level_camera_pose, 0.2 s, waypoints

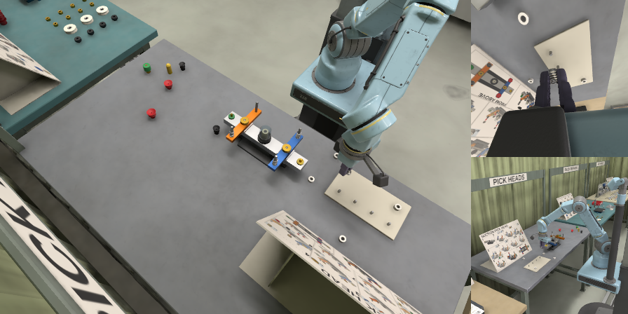R 288 665 352, 6 99 -9, 79 0 62, 11. Base. Camera 775, 1 86 50, 100 -1 0
R572666338506599491579500562011 B500500500

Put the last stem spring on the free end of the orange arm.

R563663347513597479583501555000
